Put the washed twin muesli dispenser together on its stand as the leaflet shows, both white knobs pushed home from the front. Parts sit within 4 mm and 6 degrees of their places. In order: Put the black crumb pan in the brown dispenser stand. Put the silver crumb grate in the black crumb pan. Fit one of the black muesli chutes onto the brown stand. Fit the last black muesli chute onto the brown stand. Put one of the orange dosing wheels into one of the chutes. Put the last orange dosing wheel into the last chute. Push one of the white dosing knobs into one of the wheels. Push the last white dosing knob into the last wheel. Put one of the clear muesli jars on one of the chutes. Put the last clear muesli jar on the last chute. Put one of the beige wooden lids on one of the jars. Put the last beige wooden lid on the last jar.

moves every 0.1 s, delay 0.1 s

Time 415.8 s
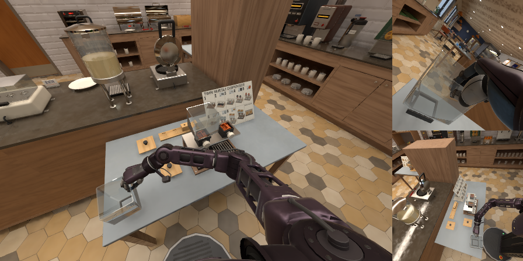C546 R437628299462591482418458462000t512533603i520542605m505544605r492535547l482535543e537600306 E486546

R545480511
R552480512t508535476r499501500
R555480513e550484498
R556481514e550482495
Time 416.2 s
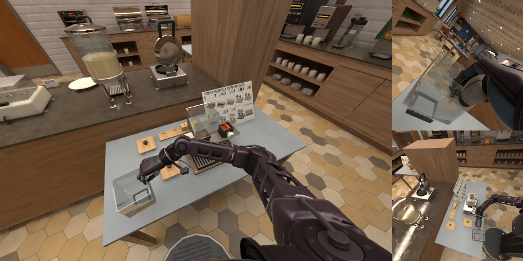C546 R455620303461590482418457462000t512533603i520542605m505544605r491536547l482535543e554596306 E486546

R557481515
R557482514
R556481514
R556481515
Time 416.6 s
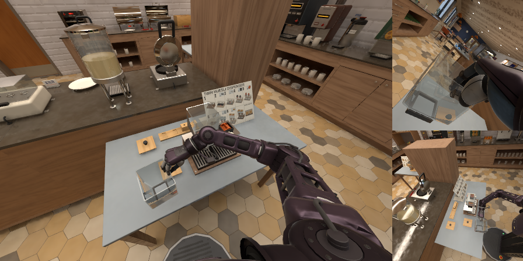C546 R478613309461591482418457462000t512533603i520542605m505544605r491536547l482535543e573589302 E486546

R556481515
R556482515e536477482
R557482516
R556481517
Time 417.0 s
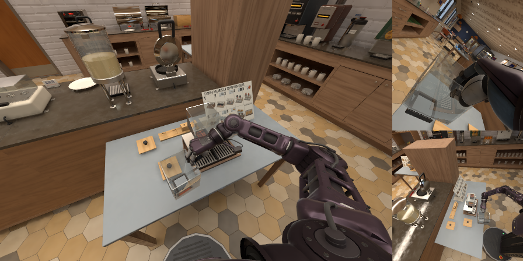C546 R499606315461590482418457462000t512533603i520542605m505544605r491536547l482535543e587581295 E486546

R556482517
R556482518500503500500t508535477i494478487m498480486
R556482519500507500500
R556481519499513500500
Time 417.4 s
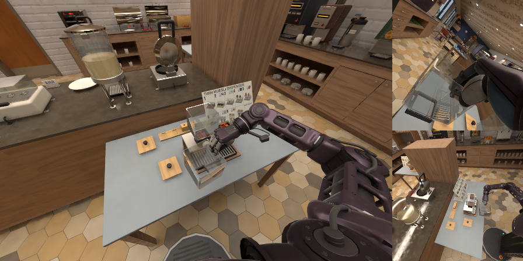C546 R521600323461591484416457466000t512533603i519542605m505544604r491536547l482535543e596573287 E486546

R554481520499517500500
R552482521499520500500
R547483521500521500500
R540484520499521499500
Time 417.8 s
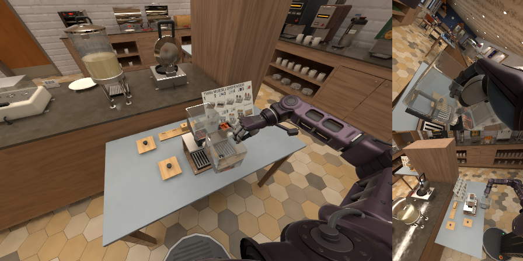C546 R541593331458590493411457487000t512533603i519542605m506543604r491536547l482535543e603564278 E486546

R535485521499521499500
R528487519499520500500
R523489518500519500500
R518490518500518500500
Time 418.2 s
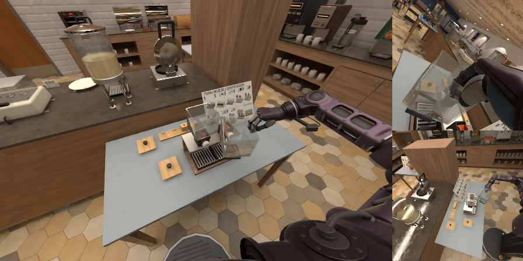C546 R553588339458591504410458513000t512533603i519542605m506543604r491536547l482535543e606557273 E486546

R516490519500519500500
R513490520500520501500
R510491519500520501500i494478486m498481486
R506492520500521500500
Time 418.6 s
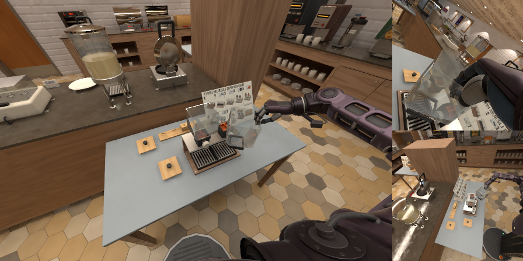C546 R559585347460590514417457535000t512533603i519542605m505543604r491536547l482535543e607554270 E486546

R503493520500521500500
R499494519500520500500
R495495517500519500500
R491496515500517500500
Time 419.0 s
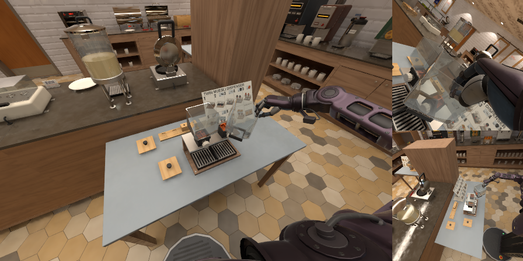C546 R560583355465591523429458557000t512533603i519542605m505543604r491536547l482535543e608552269 E486546

R489497514501517500500
R486498514501517500500
R483499514501517500500
R479500514500517501500
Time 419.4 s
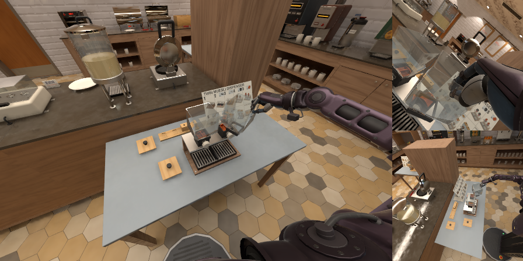C546 R556583361472591530443459571000t512533603i519542605m505543604r491536547l482535543e607554271 E486546

R477500513500517501500
R478502512501517501500
R480503510501516501500e493512514
R483504507501514501500
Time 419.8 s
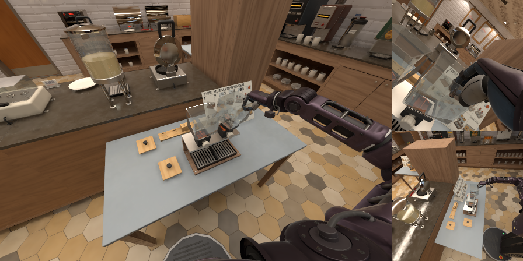C546 R548584366478591536460458582000t512533603i519542605m505543604r491536547l482535543e605560276 E486546

R486504505501513500500i494477485
R491504503501510500500
R494503501500508500500
hold
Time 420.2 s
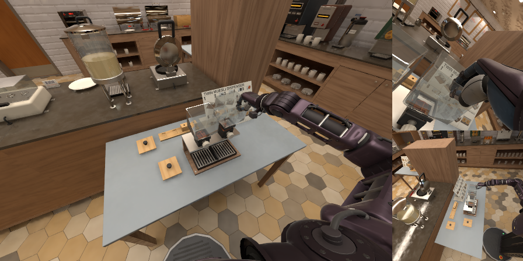C546 R545586368483591539472458586000t512533603i519542605m505543604r491536547l482535543e602564280 E486546

R498500499501502500500
hold
hold
hold
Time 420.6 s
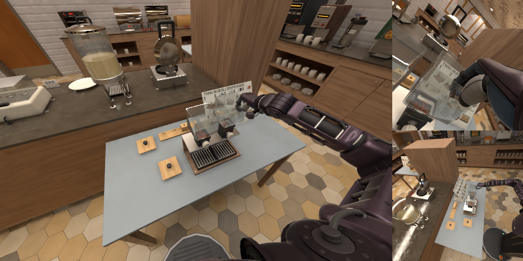C546 R544587368484591539474458587000t512533603i519542605m505543604r491536547l482535543e602565280 E486546

R499501499500499499500
R498503500499499498500
R498505500
R498505500
R499504499
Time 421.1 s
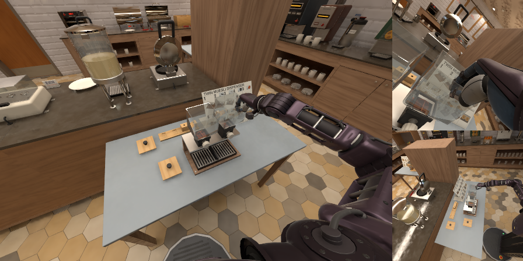C546 R544588368485591538472459587000t512533603i519542605m505543604r491536547l482535543e602566281 E486546

R499503499
R499503498
R499504499
R499504499
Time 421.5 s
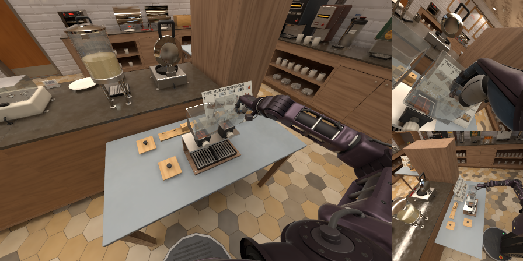C546 R544590368485591538472459587000t512533603i519542605m505543604r491536547l482535543e602566281 E486546

R499504499
R499504499
R499504499
R499503499t508535478
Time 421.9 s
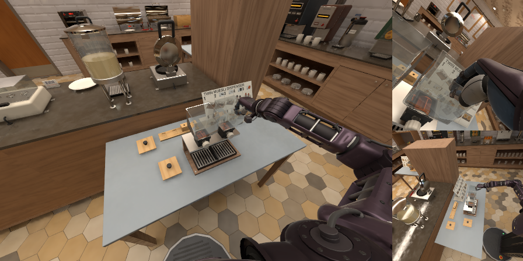C546 R544592368485591538472459587000t512533603i519542605m505543604r491536547l482535543e602567281 E486546

hold
hold
hold
Rt506527486i495482489m499485490
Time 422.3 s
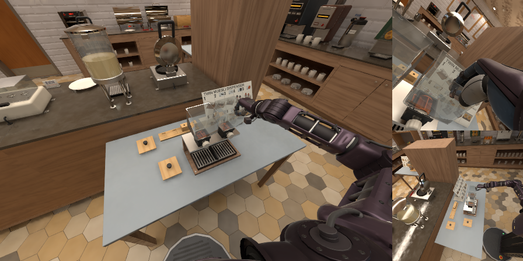C546 R544593368485591538472459587000t512532603i519541605m505543604r491536547l482535543e602567281 E486546

Rt502510496i498493497m500495497
Rt500499500i500501500m500501500
Rt500497500i500503500m500503500
Rt500496500i500505500m500505500
Rt501489501i500514500m500512500r500500503l501498502
R499500499i500514500m500512500r500499503l500499502
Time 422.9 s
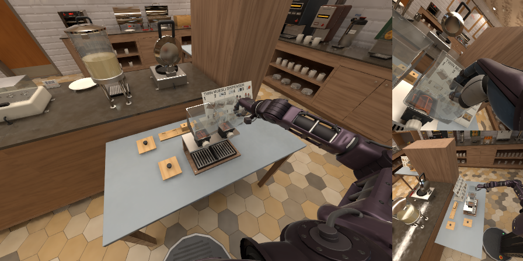C546 R544593368485591538472459587006t512529603i519546605m505548605r491536547l482535543e602567281 E486546

Rt500495501i501509501m500507501r500498506l500498505
Rt500499500i501503500l500499504
Rt500501500r500500503l501500502
R499498500i500499500r500500502l501500501
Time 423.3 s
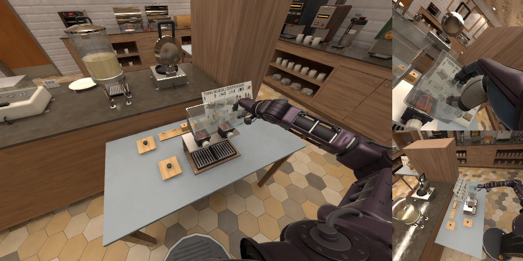C546 R544593368485591538472459587023t512522604i520557605m505557606r491534553l482533548e602567280 E486546

R499492500l501500501
R499483499r500500502
R499474499l500500502
R499469499
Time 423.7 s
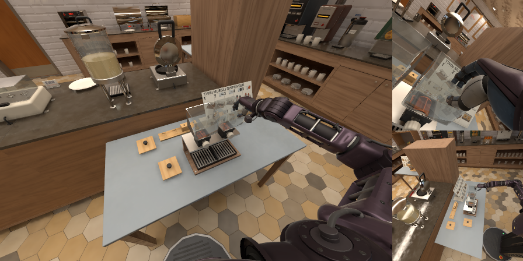C546 R544589368485591538472459587022t513522604i520557605m505557606r491534555l482533549e602565281 E486546

R498477499
hold
hold
hold
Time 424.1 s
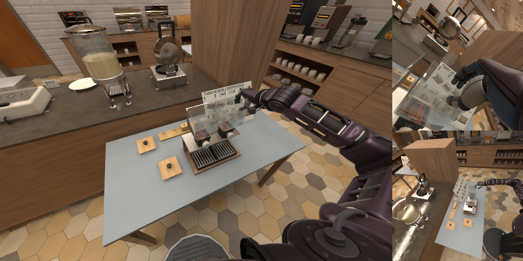C546 R544582368485591538472459587022t513522604i520557605m505557606r491534556l482533550e601564282 E486546

R498492506t500494500i500506500m500506500
R496485514t500491500i500509500m500509500
R492480525
R490482532
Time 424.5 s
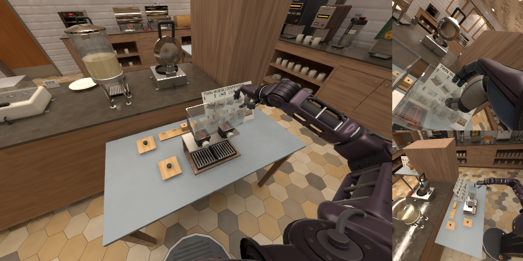C546 R543578373485591538472459587037t512515604i520564606m505564606r491534556l482533550e598566287 E486546

R490483533
R491486529
R493489522
R495492515
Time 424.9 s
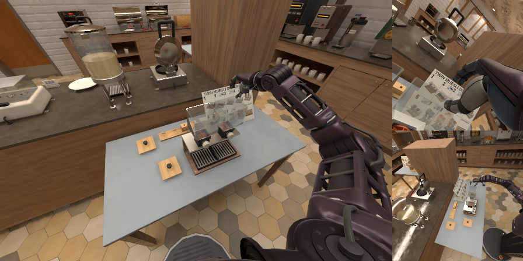C546 R540572384485591538472460587040t512513604i520565606m505566606r491534556l482533550e589568297 E486546

R497495507
R498498502
hold
R499499499500500500500
hold
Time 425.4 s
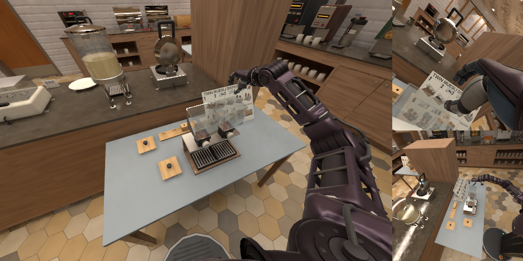C546 R539572387485591538472459587040t512513604i520565606m505566606r491534556l482533550e587568299 E486546

hold
B500500503
B502500511
B504500524
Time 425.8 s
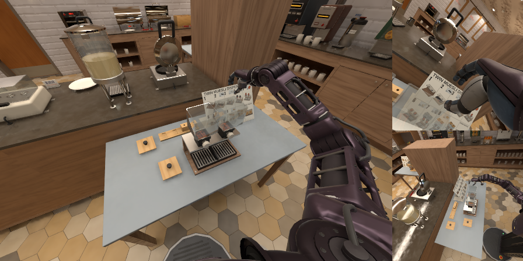C546 R539571387485591538472459587040t512513604i520565606m505566606r491534556l482533550e586568300 E486546

B507500536
B509499548
B511499559
B512500568
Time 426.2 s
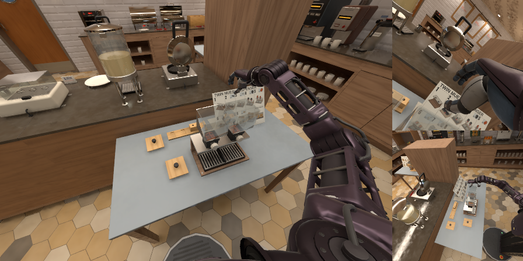C546 R539571387485591538472459587040t512513604i520565606m505566606r491534556l482533550e585568302 E486546

R499500499 B513500574
B514500579
B515500582
B515500581
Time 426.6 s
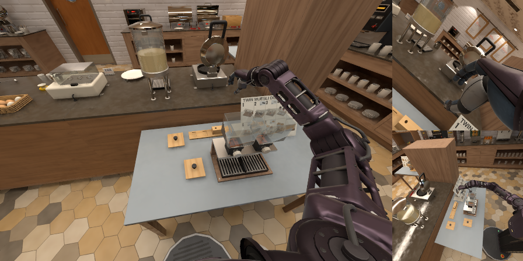C546 R539571387485591538472459587040t512513604i520565606m505566606r491534556l482533550e584568302 E486546

B514500579
B513500576
B512500570
B512500563
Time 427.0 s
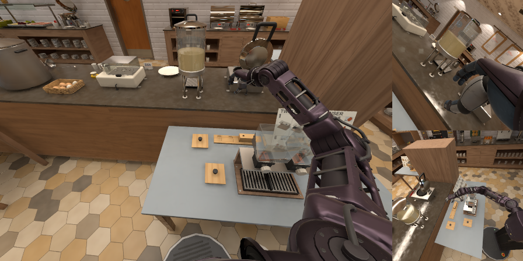C546 R539572387485591538472459587040t512513604i520565606m505566606r491534556l482533550e585568302 E486546

B510500552
B508500542
B505500529
B503500516
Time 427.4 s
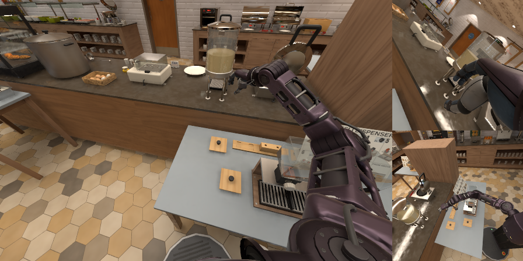C546 R539572386485591538472460587040t513513604i520565606m505566606r491534556l482533550e587568299 E486546

hold
hold
hold
hold
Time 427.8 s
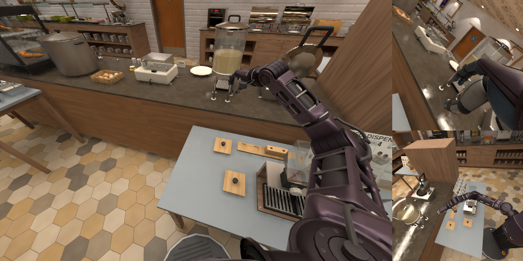C546 R540571387485591538472459587040t513513604i520565606m505566606r491534556l482533550e587568299 E486546

hold
R489503501
R478507503
R465513507
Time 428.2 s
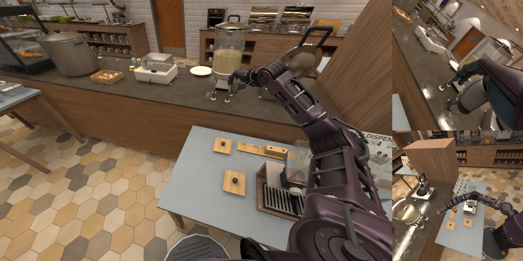C546 R536573387485591538472459587040t513513604i520565606m505566606r491534556l482533550e585569301 E486546

R457517510
R452523511
R453527511500501500500
R461530507499507501500
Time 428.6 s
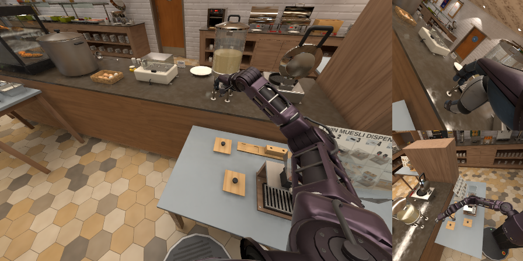C546 R519581392485591538472460587040t513513604i520565606m505566606r491534556l482533550e574575307 E486546

R473530504497514502500
R483532500496518503500
R490535499495519504500
R495540498496520504500
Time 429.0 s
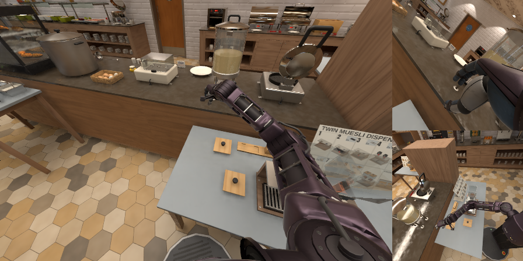C546 R512594393489593535492464593040t513513604i520565606m505566606r491534556l482533550e564582310 E486546

R498544498496520505500
R502549496497520505500e487523493
R507551495497520505500e490522492
R514554494497519504500
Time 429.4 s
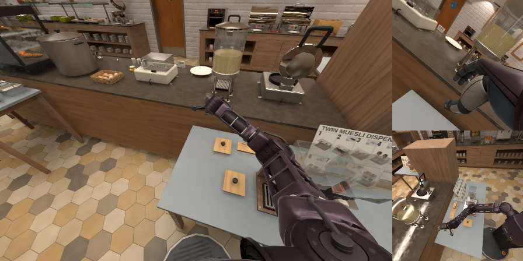C546 R513612392492594533520469593040t513513604i520565606m505566606r491534556l482533550e559591307 E486546

R518554493497518504500
R524552493497518504500
R528549492498517505500
R532547492499515505500
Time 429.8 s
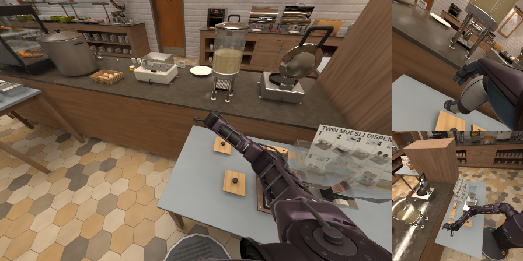C546 R521633390494595531543475587040t513513604i520565606m505566606r491534556l482533550e557599302 E486546

R534545491499514504500
R534542491499514503500e505510488
R531537492499513503500
R528531493500511503500
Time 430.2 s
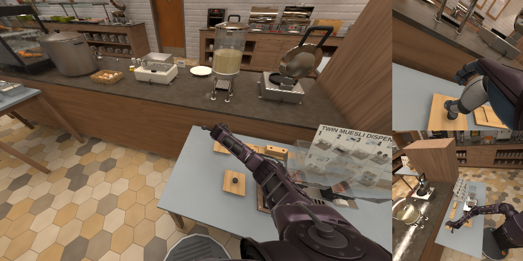C546 R534649387494595531560478577040t513513604i520565606m505566606r491534556l482533550e559604297 E486546

R522527494500509503500
R515519496500508502500
R509514497500506501500
R504507498500504501500
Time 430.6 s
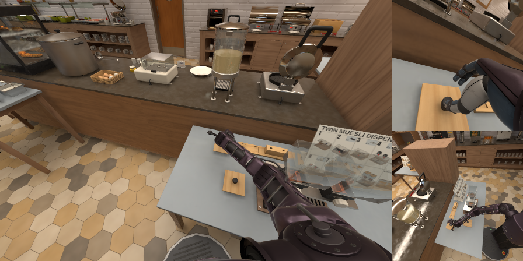C546 R541658386494595531568481570040t513513604i520565606m505566606r491534556l482533550e558607295 E486546

hold
hold
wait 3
R499498500
hold
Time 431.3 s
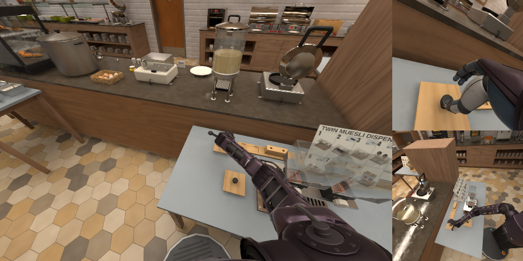C546 R542659385494595531569481569040t513513604i520565606m505566606r491534556l482533550e558607295 E486546

hold
hold
R500507498
R501515498
R501521498
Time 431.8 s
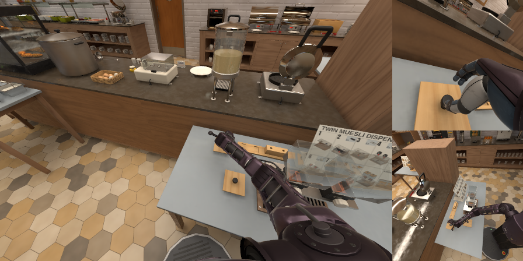C546 R542662385494595531570481569040t513513604i520565606m505566606r491534556l482533550e557607295 E486546

R500520498
R499516498
R499511499
R500506499
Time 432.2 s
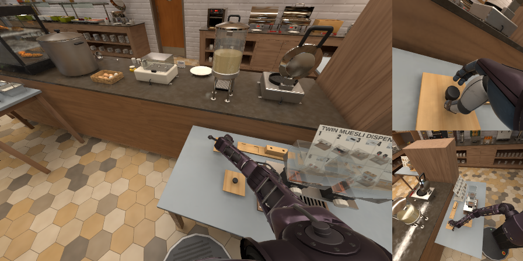C546 R542668385494595531569481569040t513513604i520565606m505566606r491534556l482533550e553609295 E486546

hold
R500499499
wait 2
Rt500505500i500495500m500494500
hold
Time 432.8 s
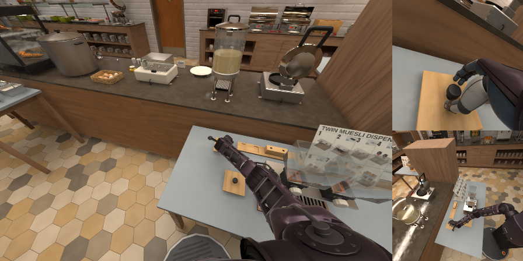C546 R542669385494595531569481569040t513513604i520565606m505566606r491534556l482533550e553609295 E486546

Rt500505500i500495500m500494500
Rt500504500i500494500m500494500
Rt500504500i500494500m500494500
Rt500504500i500494500m500494500
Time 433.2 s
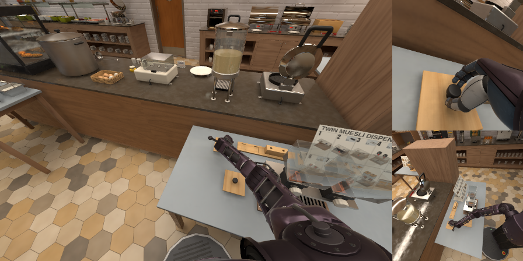C546 R542669385494595531569481569026t513519604i520558606m505558606r491534556l482533550e553609295 E486546

Rt500501500i500494500
Ri500498500m500498499
Rt501509498i499496498m500495497r500500499l500500499
R499500499t502519495i499493497m500491496r500500497l501500498
Rt502524492i498490496m499489495
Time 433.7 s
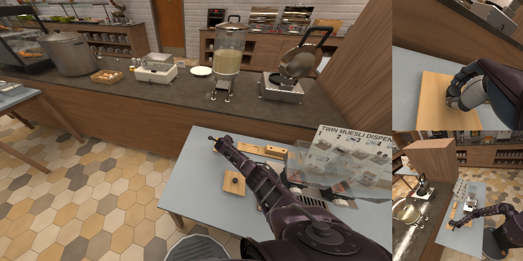C546 R542669385494595531569481569021t513520604i520554605m505554605r491534555l482533549e553609295 E486546

Rl501500498
R499497499t502522493i498489497m499489496r500500498l501500498
R500493499r500500498
R500486499r500500498l500500498
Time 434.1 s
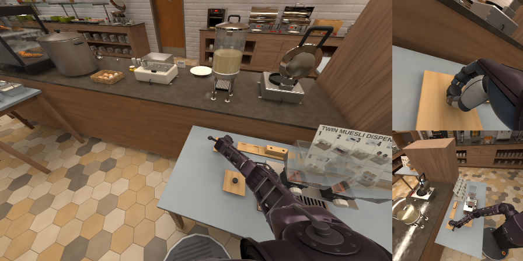C546 R542668385494595531569481569020t513521604i520554605m504554605r491534552l483533547e553609295 E486546

R500480499
R499477499r500500498l500500498
R499479499
R499485499e509495501
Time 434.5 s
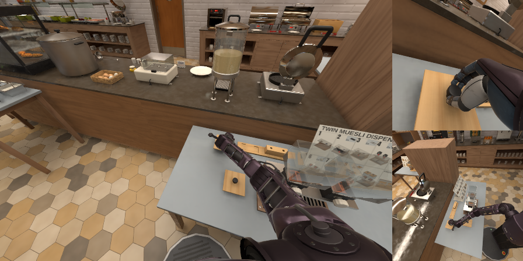C546 R542661385494595531569481569020t513521604i520553605m504554605r492534550l482533545e557608295 E486546

Rr500501498l500501499
hold
hold
R499498500
R498497500
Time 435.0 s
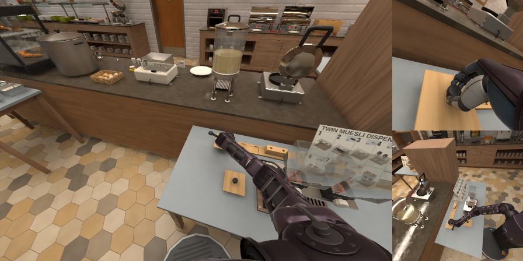C546 R542659385494595531569481569020t513521604i520553605m504554605r492535548l482534544e558607295 E486546

R493490499t501522493r500501499l500501499
R486481499501499500500
R477470500501497500500
R472463500500496500500
